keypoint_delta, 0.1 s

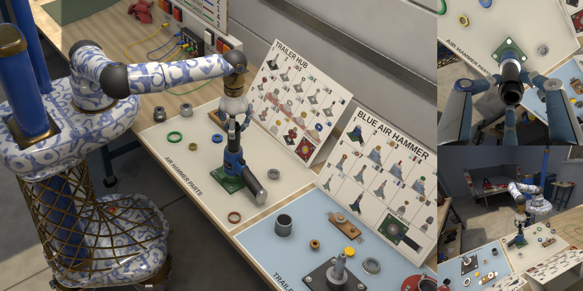R 52 1014 1168, 2 100 0, 79 -1 -61, 35, tips 0 -24 145, 24 12 146, -23 13 145. Base. Camera 1231, 0 68 73, 100 0 0

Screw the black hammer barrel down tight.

R499499499527500504474501499t500508497i483491492m515491493 B500500500
